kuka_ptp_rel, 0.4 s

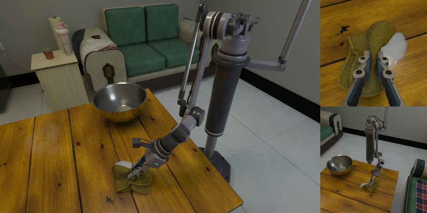R joints 14 80 160 -35 64 -121, 562 -262 649, 30 -61 -73, -90 -43 -2, 9. Camera 888 -43 1227, -76 -27 -60, -33 94 -1

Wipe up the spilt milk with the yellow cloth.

PTP_REL {A1 4.47, A2 0.29, A3 -0.36, A4 0.14, A5 -0.58, A6 -0.13}
GRIP(5.1)
